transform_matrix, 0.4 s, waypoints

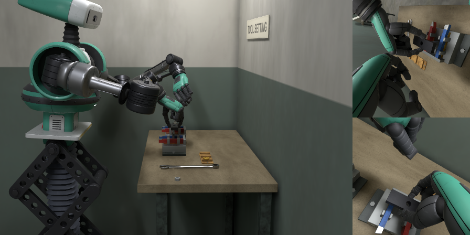R 411 97 110, 1 20 -98, 100 -1 0, 11, tips 16 30 124, 16 67 125, 6 45 63, -10 43 56, -22 42 51. L 480 187 179, 56 -7 -83, 34 93 15, 12, tips 18 -28 106, 18 -66 108, 6 -43 74, -10 -40 66, -22 -39 59. Base. Camera 374 -1639 442, 3 98 -17, 100 -3 0
right matrix: 0.012 1.000 0.005 0.411 0.979 -0.013 0.204 0.097 0.204 0.003 -0.979 0.110; gripper: 0.011; thumb: 0.016 0.030 0.124; index: 0.016 0.067 0.125; middle: 0.006 0.045 0.063; ring: -0.010 0.043 0.056; little: -0.022 0.042 0.051
left matrix: -0.760 0.336 0.557 0.480 0.360 0.930 -0.070 0.187 -0.541 0.147 -0.828 0.179; gripper: 0.012; thumb: 0.018 -0.028 0.106; index: 0.018 -0.066 0.108; middle: 0.006 -0.043 0.074; ring: -0.010 -0.040 0.066; little: -0.022 -0.039 0.059
base: 0.000 0.000 0.000

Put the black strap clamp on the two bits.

right matrix: 0.010 1.000 0.001 0.409 0.979 -0.010 0.203 0.095 0.203 -0.002 -0.979 0.104; gripper: 0.000; thumb: 0.017 0.044 0.120; index: 0.018 0.053 0.121; middle: 0.006 0.044 0.065
left matrix: -0.760 0.336 0.555 0.480 0.361 0.930 -0.070 0.187 -0.540 0.148 -0.829 0.179; gripper: 0.013; index: 0.017 -0.066 0.108; middle: 0.006 -0.044 0.074; ring: -0.010 -0.040 0.065; little: -0.021 -0.040 0.058
base: 0.000 0.000 -0.001
